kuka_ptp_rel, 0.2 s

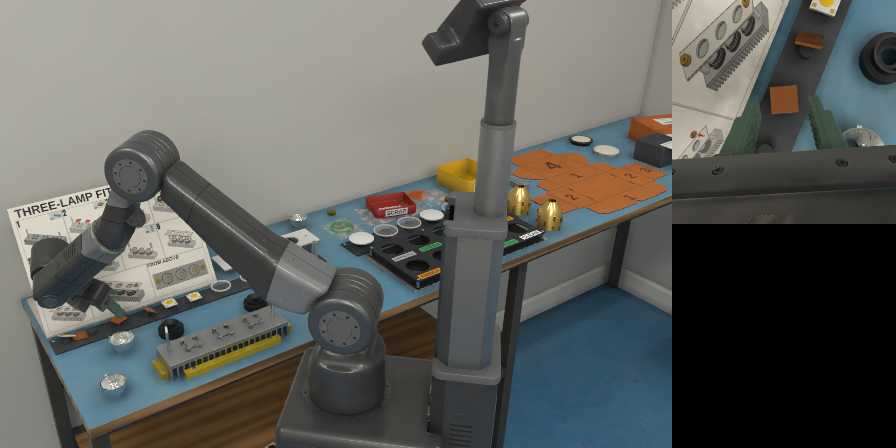R joints 2 62 70 -35 64 -52, 635 -188 58, -18 -52 -84, -95 32 0, 44. Torso joints 469. Base. Camera -124 1055 975, 17 -87 -46, -98 -19 -1

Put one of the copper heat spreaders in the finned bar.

PTP_REL {A1 1.13, A2 1.06, A3 0.87, A4 -1.12, A5 -2.41, A6 0.81}
